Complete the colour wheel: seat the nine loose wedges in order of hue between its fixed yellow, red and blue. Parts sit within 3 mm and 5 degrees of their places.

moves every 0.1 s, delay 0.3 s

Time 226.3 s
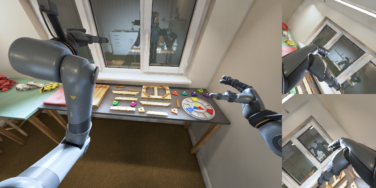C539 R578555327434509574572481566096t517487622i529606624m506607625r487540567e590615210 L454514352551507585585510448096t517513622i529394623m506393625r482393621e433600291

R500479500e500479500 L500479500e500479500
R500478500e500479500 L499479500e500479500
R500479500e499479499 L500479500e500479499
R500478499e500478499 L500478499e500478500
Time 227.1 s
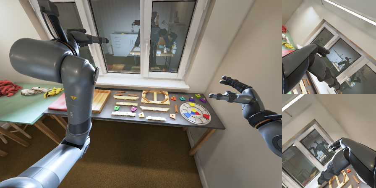C539 R578555327434509574572481566096t517487622i529606624m506607625r487540567e590614209 L454514352551507585585510448096t517513622i529394623m506393625r482393621e432600291

R500491500e497488497 L499492500e499491496
Re499495499 L500496500
hold
hold
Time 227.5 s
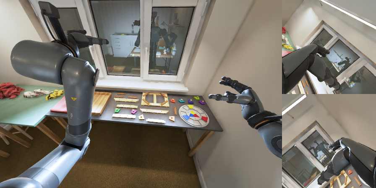C539 R578557327434509574572481566096t517487622i529606624m506607625r487540567e588615208 L454515352551507585585510448096t517513622i529394623m506393625r482393621e432603289

hold
hold
hold
B504500496
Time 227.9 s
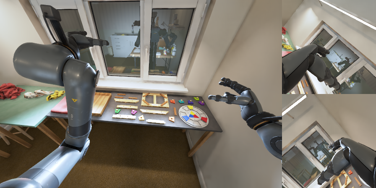C539 R578557327434509574572481566096t517487622i529606623m506607625r487540567e588616208 L454516352551507585585510448096t517513622i529394623m506393625r482393621e432603289

B513500488
B524500477
B534499468
B543498459
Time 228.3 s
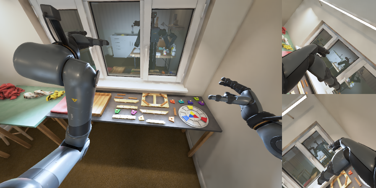C539 R578557328434509575572481566096t517487622i529606624m506607625r487540567e589616210 L454515352551507585585510448096t517513622i529394623m506393625r482393621e432603291

R502501503 L502501505 B550498453
B557497449
B562497444
B566496440
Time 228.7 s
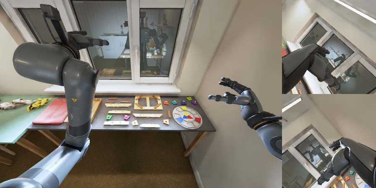C539 R579557327434509575572481566096t517487622i529606624m506607625r487540567e589616208 L454516352551507585585510448096t517513622i529394623m506393625r482393621e432603290

B568496438
R501501501 L502500501 B569496438
B568496439
B566496441
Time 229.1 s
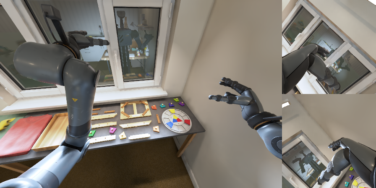C539 R579557327434509575572481566096t517487622i529606624m506607625r487540567e589616208 L454516352551507585585510448096t517513622i529394623m506393625r482393621e433603290

B562497445
B556497451
B548498456
B540498463
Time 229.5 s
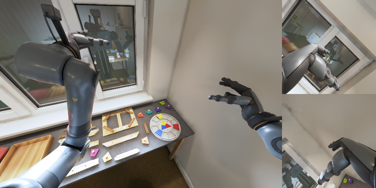C539 R579557327434509574572481567096t517487622i529606624m506607625r487540567e589616208 L454516352551507585585510448096t517513622i529394623m506393625r482393621e432603289

B532499472
L499498496 B522499481
R499499498 L498499497 B512499490
R498499498 L497499496 B503499500
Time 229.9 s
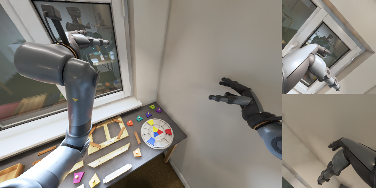C539 R579557327434509574572482567096t517487622i529606623m506607625r487540567e588616207 L454516352551507585585510448096t517513622i529394623m506393625r482393621e432603289

R498498497 B500499512
B499499525
B500499539
B500499551
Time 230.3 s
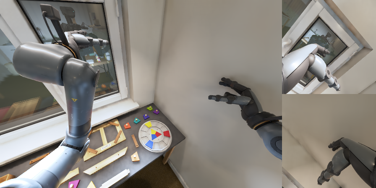C539 R578557327434509574572481567096t517487622i529606623m506607625r487540567e588616208 L454515352551507585585510448096t517513622i529394623m506393625r482393621e432603289

R498500503 L498501502 B500499561
B500499568
L498499497 B500499573
R499499498 B501499576
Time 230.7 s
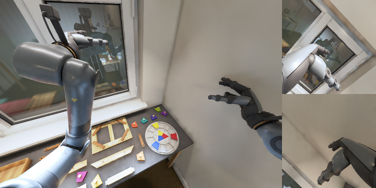C539 R578557327434509574572481567096t517487622i529606623m506607625r487540567e588616208 L454516352551507585585510448096t517513622i529394623m506393625r482393621e432603289

B501499577
B500499576
B500499571
B501499563
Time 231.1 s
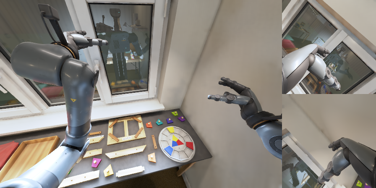C539 R578557328434509574572481566096t517487622i529606623m506607625r487540567e589616209 L453515352551507585585510448096t517513622i529394623m506393625r482393621e432603290

B501499553
B500499543
L502500501 B500499530
R502500499 B501499516
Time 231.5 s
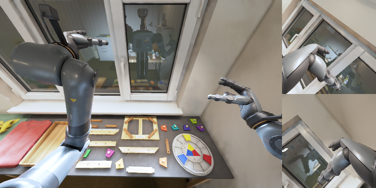C539 R578557328434509574572481566096t517487622i529606623m506607625r487540567e589616209 L453515352552507585585510448096t517513622i529394623m506393625r482393621e432603290

L502500500
hold
hold
hold
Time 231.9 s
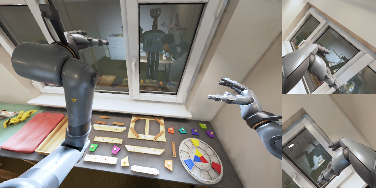C539 R578557327434509575572481566096t517487622i529606623m506607625r487540567e589616208 L454515352552507585585510448096t517513622i529394623m506393625r482393621e432603290

hold
R501503501501498503500t500502501i500498501m500498500 B500500500
R504506503501497507500t500507502i499493501m500492500
R507510504502496511500t500511502i499489501m500488500
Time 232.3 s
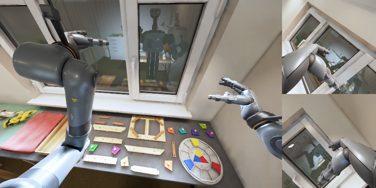C539 R578557327434509574572481566096t517487622i529606623m506607625r487540567e589616208 L454516352551507585585510448096t517513622i529394623m506393625r482393621e432603289

R508513505502494513500t500510501i499488500m500488500
R509515506503493515500t500512500i499489500m500488500
R509516506503493517500t500510500i499488500m500488500
R509517507502493518500t500510500i499488500m500488500
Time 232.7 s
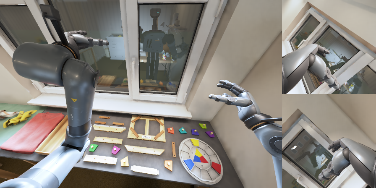C539 R580561329429498570570490571080t517498624i528594625m506595625r487540567e585617208 L454516352551507585585510448096t517513622i529394623m506393625r482393621e432603289

R508517507502493518500t500511500i499490500m500489500
R508517507502493519500t500510500i500495500m500495500
R508517507501494519500t500499500i500499500m500499500e490504505
R509517507501494518500t500505499i500495499m500495499r500500498e497501502
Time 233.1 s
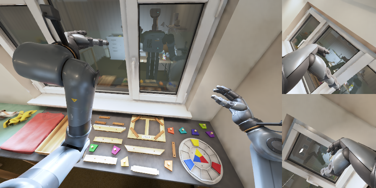C539 R584567331425476562563505578053t517510624i526579625m506580625r487540567e576622212 L454516352551507585585510448096t517513622i529394623m506393625r482393621e432603289

R509518506500494518500t500501500i500499500m500498500r500500499e499501501
R509518506500494519500t500502500i500499500e494503504
R508518507500495519500t500501500i500501500r500500501
R507517507500495519500
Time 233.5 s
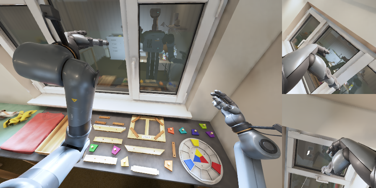C539 R588573334429455554552520583043t517516624i526575624m506576624r487540566e573624214 L454516352551507585585510448096t517513622i529394623m506393625r482393621e432603289

R507517507499495519500
R507517507499495519500
R507517506498495519500
R507518506498495519500
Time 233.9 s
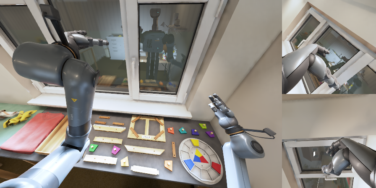C539 R592580337441437550537533587043t517517624i526576624m506576625r487540567e568625217 L454516352551507585585510448096t517513622i529394623m506393625r482393621e432603289

R507518506498496519500
R507517506498496519500e501500500
R507517506497496519500e505499498
R508517506497496519500e504499498
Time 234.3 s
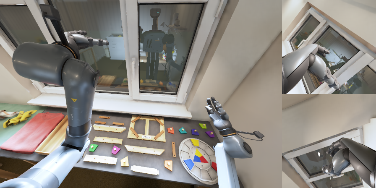C539 R595587340458423548520544588043t517517624i526576624m506576625r487540567e564626220 L454515352551507585585510448096t517513622i529394623m506393625r482393621e432603289

R507517506497497519500e504499498
R507517506496497518500
R507518506496497519500
R506517506496497519500
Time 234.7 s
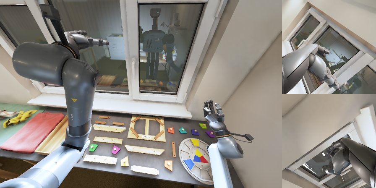C539 R599594342478416549502550587043t517517624i526576624m506576625r487540567e566626219 L454515352551507585585510448096t517513622i529394623m506393625r482393621e432603289

R506517506495497519500
R507516505495498519500
R507516505495498519500
R507517506495498519500
